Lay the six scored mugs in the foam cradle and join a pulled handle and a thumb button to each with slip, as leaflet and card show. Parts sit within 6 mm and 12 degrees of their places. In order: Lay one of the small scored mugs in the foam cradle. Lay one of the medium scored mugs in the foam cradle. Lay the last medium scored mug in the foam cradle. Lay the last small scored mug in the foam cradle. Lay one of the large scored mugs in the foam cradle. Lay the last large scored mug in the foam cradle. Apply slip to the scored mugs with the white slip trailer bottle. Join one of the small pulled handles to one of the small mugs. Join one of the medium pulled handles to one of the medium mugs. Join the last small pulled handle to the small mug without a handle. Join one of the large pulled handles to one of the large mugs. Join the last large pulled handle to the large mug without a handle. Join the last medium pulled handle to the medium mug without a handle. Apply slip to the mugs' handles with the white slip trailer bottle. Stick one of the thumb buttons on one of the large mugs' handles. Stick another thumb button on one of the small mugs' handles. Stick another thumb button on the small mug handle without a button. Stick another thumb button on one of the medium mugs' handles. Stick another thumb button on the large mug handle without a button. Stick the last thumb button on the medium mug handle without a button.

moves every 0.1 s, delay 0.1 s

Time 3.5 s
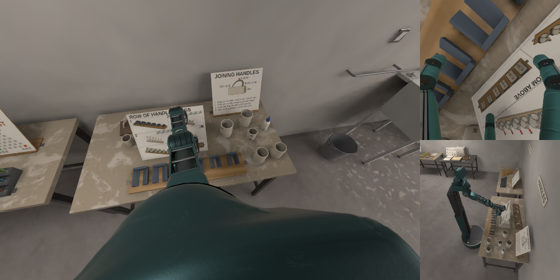C558 R465692358500600500467500594148t500416653i573542653m427542653e475609316 E481558

hold
E509494
E531480
E553466
E560461
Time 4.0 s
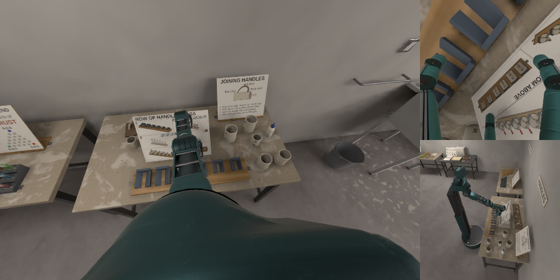C555 R473693360500600500474500597148t500416653i573542653m427542653e481610317 E485555

E546471
hold
hold
hold
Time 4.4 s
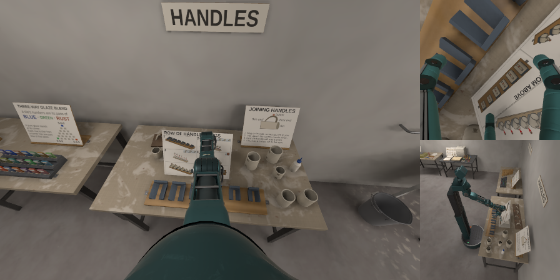C549 R497695360500600500493500600148t500416653i573542653m427542653e497612317 E496548

hold
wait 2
R490502497499500499500t500502500i499499500m501499500
R478503494498499498500t500507500i494497500m506497500
R465500495499496497500t500512500i490494500m510494500
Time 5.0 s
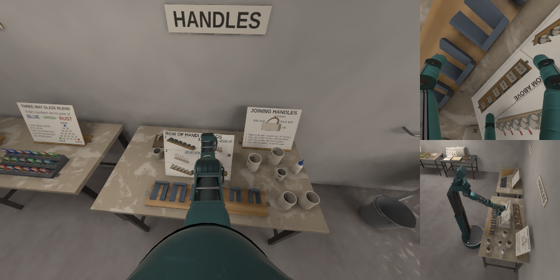C548 R496695360500600499493501600148t500416653i572542653m427542653e496612317 E496548

R454496498500494498500t500511500i490494500m510494500
R447491502502491500500t500508500i491495500m509495500
R443486505503489501500t500505500i491495500m509495500
R442485504504488502500t500504500i491495500m509495500
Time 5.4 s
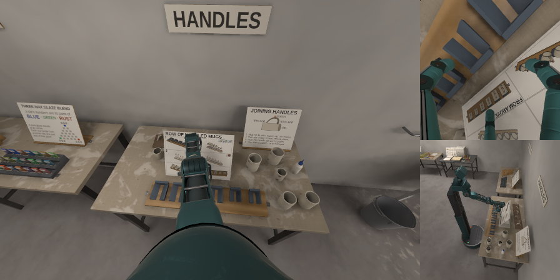C548 R478694359503600500484501599124t500429653i561535653m439535653e485610317 E496548

R442484502505488503500t500505500i491495500m509495500
R445485500505488503500t500507500i491495500m509495500
R449485499505489502500t500508500i496498500m504498500
R454486498505490502500t500509500i496498500m504498500
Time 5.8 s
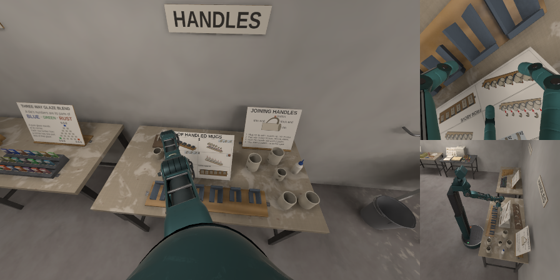C548 R452687360500600507467493594103t500436653i550529653m450529653e470606315 E496548

R461488498505491502500t500508500i497498500m503498500
R468490499504493502500t500499500i495497500m505497500
R475491499503495502500t500508499i482490497m518490497
R486495499t500501500i500500499m500500499
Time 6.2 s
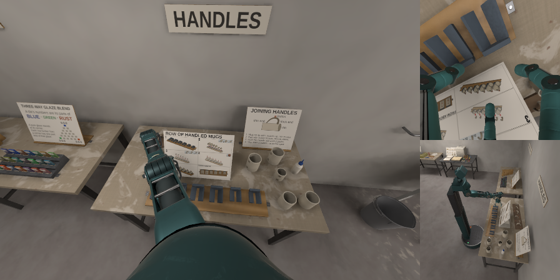C548 R435681360496599514455486588091t500445653i546526653m454526653e460603313 E496548

Ri501501500m499501500
Rt500499500i509505501m491505501
hold
hold
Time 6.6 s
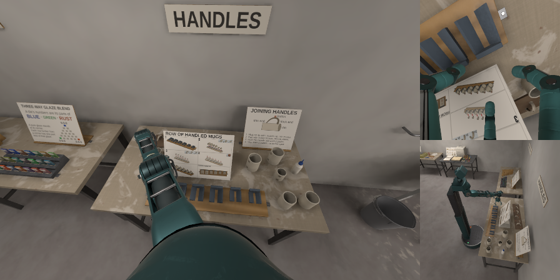C548 R431680360495599515453484587085t500446653i543525652m457525652e458602312 E496548

R500499500
B499500498
R500500500 B498500492
B495500484
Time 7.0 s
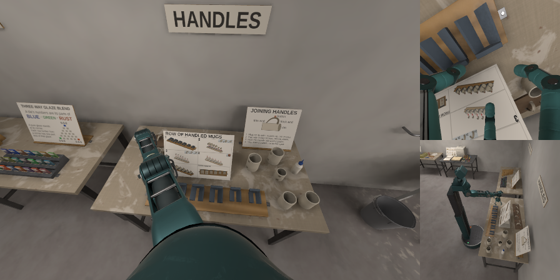C548 R431680360495599515453484587089t500447653i546526652m455526652e458602312 E496548

B492500475
R502499500 B490500466
B488500458
B485501451
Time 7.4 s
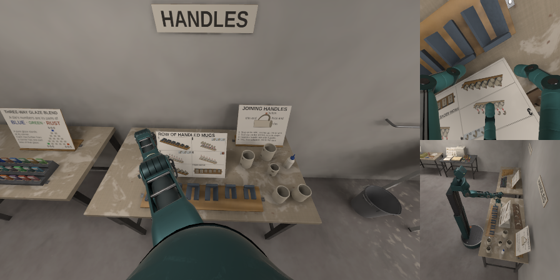C548 R431680360495599515453484587089t500447653i546526652m454526652e459602312 E496548

B483501445
B482501440
B480501435
R501500500 B478501429
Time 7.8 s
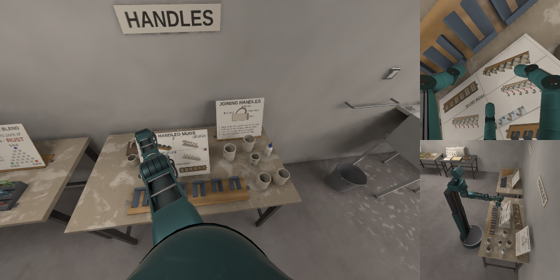C548 R431680360495599515453484587089t500447653i546526652m454526652e458602312 E496548

B478502425
B477502422
B476502420
B475502420
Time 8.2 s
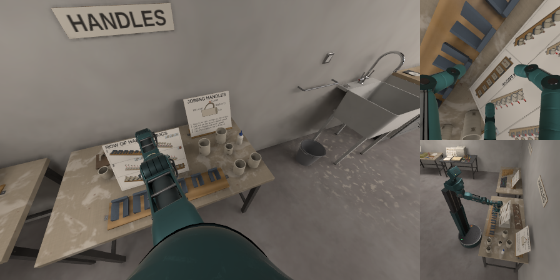C548 R432680360495599515453484587089t500447653i546526652m454526652e459602312 E496548

B475502420
B476502421
B476502421
B477502424
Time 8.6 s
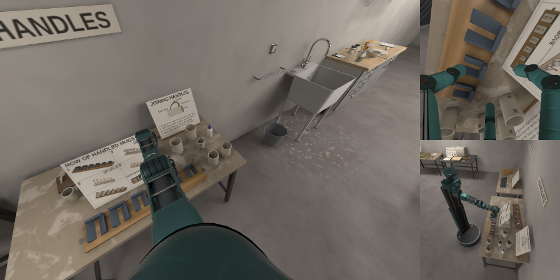C548 R431680360495599515453484587089t500447653i546526652m454526652e459602312 E496548

B478502427
B479502432
B481502438
B482501443
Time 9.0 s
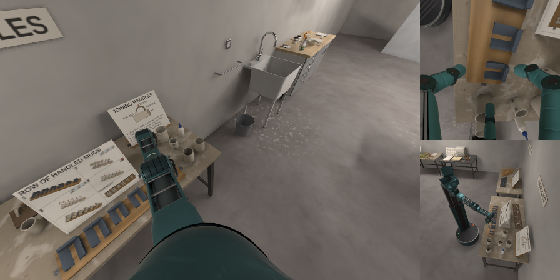C548 R431680360495599515453484587089t500447653i546526652m454526652e458602312 E496548

R499500500 B484501449
B487501455
B489501462
R499501501 B491501471
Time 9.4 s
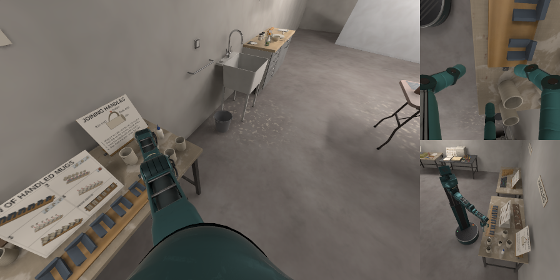C548 R431680360495599515453484587089t500447653i546526652m454526652e459602313 E496548

B494501479
R499500500 B496501487
R498500500 B499501495
B505501499
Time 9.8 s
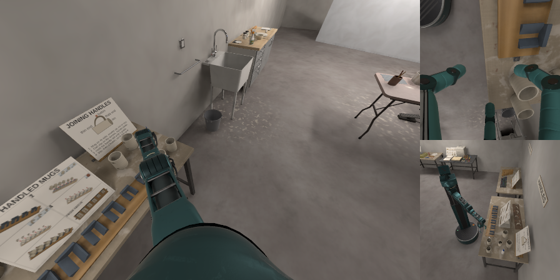C548 R431680360495599515453484587089t500447653i546526652m454526652e458601313 E496548

B515501499
B524501496
B533500493
B541500492
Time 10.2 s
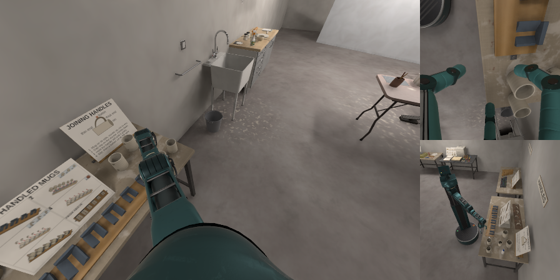C548 R431680361495599516453484587089t500447653i546526652m454526652e458601314 E496548

B549500493
B555500494
R500500500 B560499493
B563499493
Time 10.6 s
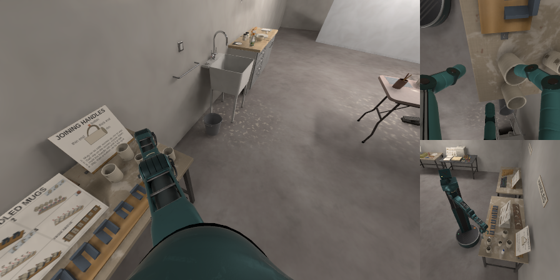C548 R431680360495599515453484587089t500447653i546526652m454526652e458601313 E496548

B567499494
B568499495
B567499496
B566499497
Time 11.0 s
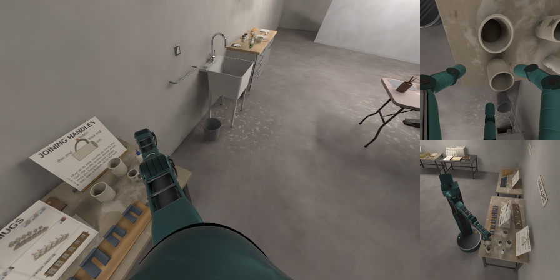C548 R431680360495599515453484587089t500447653i546526652m454526652e458601312 E496548

B563499497
B560499497
B554499498
B547499499
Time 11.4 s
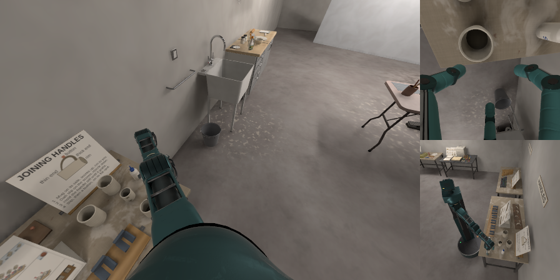C548 R431680360495599515453484587089t500447653i546526652m454526652e458601312 E496548

B539500500
B531500501
B523500500
B514500499
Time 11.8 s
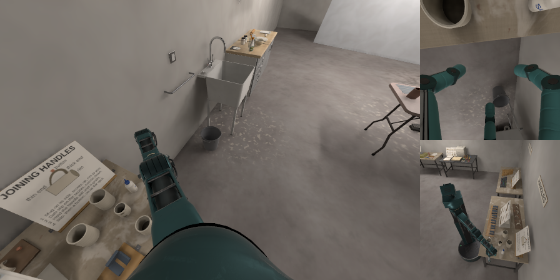C549 R431680359495599515453485587089t500447653i546526652m454526652e458601311 E496548

hold
hold
hold
hold
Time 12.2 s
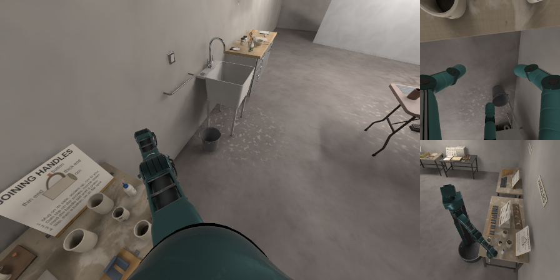C548 R431680359495599515453484587089t500447653i546526652m454526652e458601312 E496548

hold
hold
E503500
E519500
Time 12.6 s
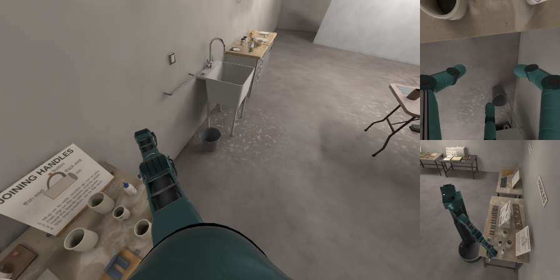C548 R431680360495599515453484587089t500447653i546526652m454526652e458601312 E496548

E546500
E579500
E609500
E633500
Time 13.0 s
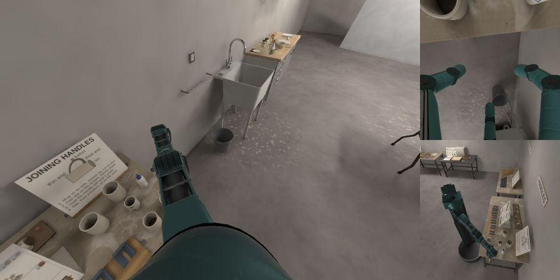C548 R452680369497599516468484593089t500447653i546526652m454526652e472601318 E505548

E647500
E650500
E643500
E624500
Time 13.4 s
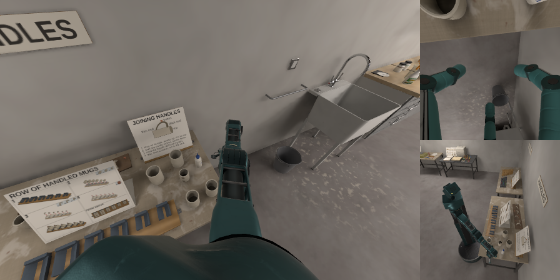C548 R538680371507599514527484595089t500447653i546526652m454526652e525601318 E540548

E597500
E563500
hold
hold
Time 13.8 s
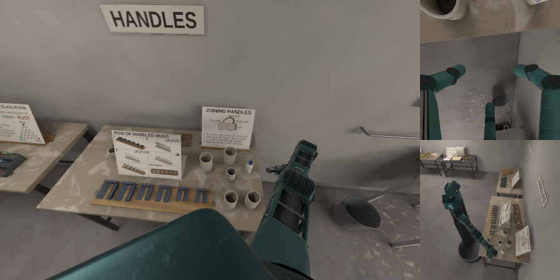C548 R596680338513599510567484573089t500447653i546526652m454526652e560601297 E567548

hold
hold
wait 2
R499500501
R492502506500499500500
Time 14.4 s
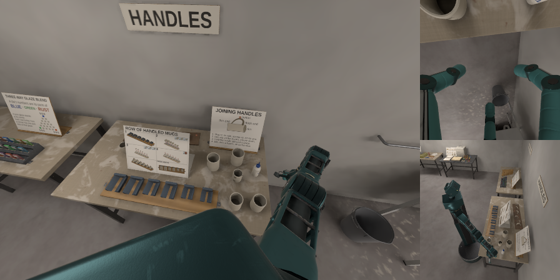C548 R601680334513599509570484569089t500447653i546526652m454526652e563601294 E570548

R484505512500498499500
R475508519501498498500
R467509524502497497500
R460510527503497497500
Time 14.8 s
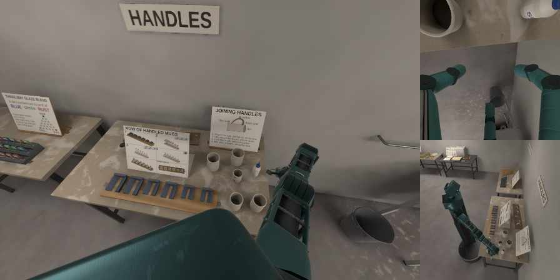C548 R593682340515598511568482571089t500447653i546526652m454526652e558605296 E570548

R455511528504497498500
R452509528505497497500
R450506527505497497500
R450503525506498496500
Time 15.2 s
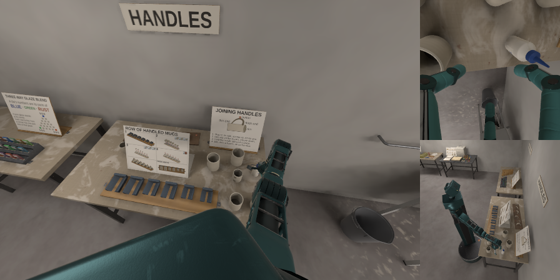C548 R573687353519597517564475573089t500447653i546526652m454526652e545614298 E570548

R453500523507498496500
R456499519507498496500
R461499515506498496500
R467502511505498497500
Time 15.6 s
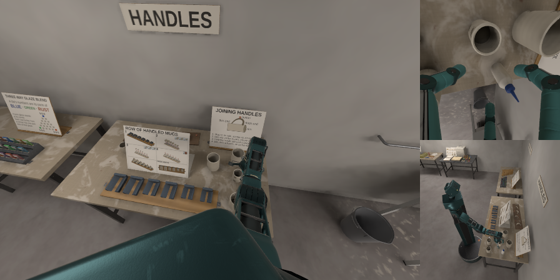C548 R553687362525593527560464572089t500447653i546526652m454526652e531622297 E570548

R473505508505499498500
R482509505
R490511503502499500500
R496507501
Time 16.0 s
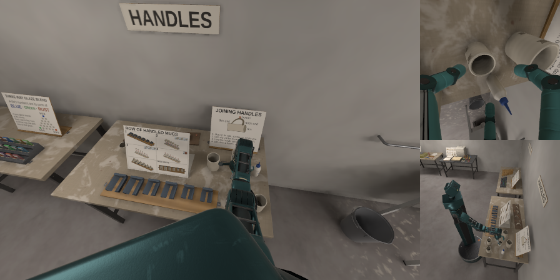C548 R543689366527591532557458570089t500447653i546526652m454526652e524626296 E570548

hold
R500500500
hold
R500501500t500503500i498499500m502499500
R500505501500502500500t500505500i496498500m504497500
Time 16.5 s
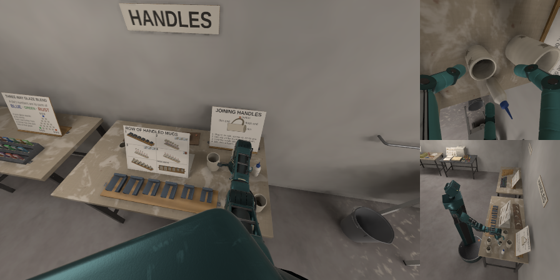C548 R542691366526591533557458571089t500447653i546526652m454526652e523626295 E570548

R499511502500504500500t500505500
R499514501500504500500t500501500i499499500m501499500
R500514500500503500500t500507499i492495499m508495499
R500515500501502500500t500502500i498499500m502499500
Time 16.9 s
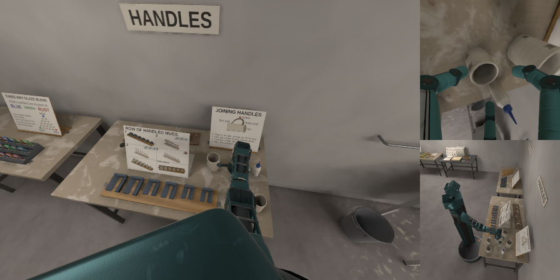C548 R541695366528591531560458568081t500452653i543525652m458524652e523625296 E570548

R500517500t500505499i494497499m506496499
R500515500500500500500t500498500i502501500m498501500
R500511500
R500508500
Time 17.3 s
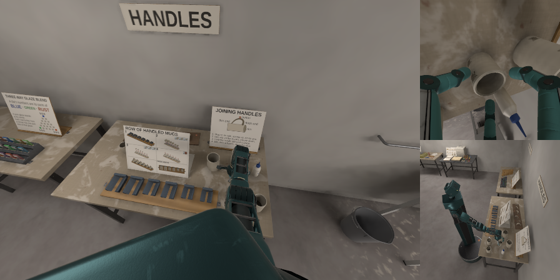C548 R542702367529591531561458567071t500456652i538522652m463522652e523623298 E570548

R500505500
hold
hold
hold
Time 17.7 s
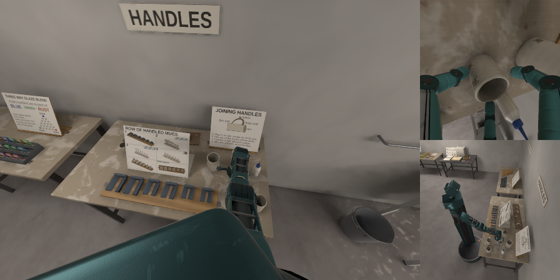C548 R541704367529591531561458567076t500454652i540523652m460523652e523622300 E570548

Rt500505500i496498500m504498500
hold
hold
Rt500504500i496498500m504498500
Rt500504500i496498500m504498500
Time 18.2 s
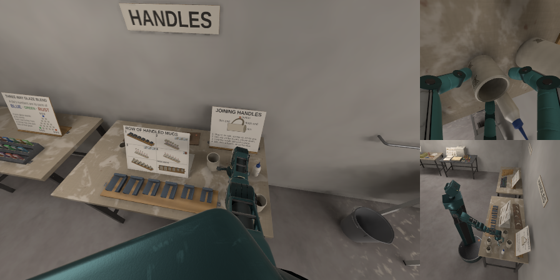C548 R541704366529591531561458567068t500458652i537521652m463521652e523622299 E570548

Rt500504500i496498500m504498500
Rt500499500i496498500m504498500
Ri501500500m504498500
Rt500502500i498499500m502499500
Rt500508499i491495498m508495498
Rt500513497i485491496m513492496
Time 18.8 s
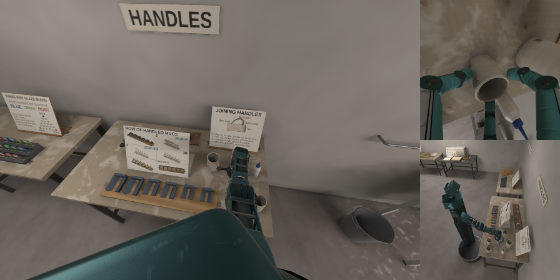C548 R541704366529591531561458567060t500461652i534520652m468519652e523622300 E570548

Rt500513497i484491495m515491495
hold
hold
R500492501
R500483501500499499500
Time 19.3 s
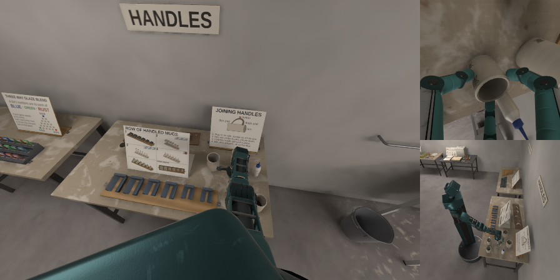C548 R541704366529591531561458567058t500462652i533519652m469518652e523622300 E570548

R498476499500497496500
R497472497500493491500
R495479494499488485500
R493489493498485480500
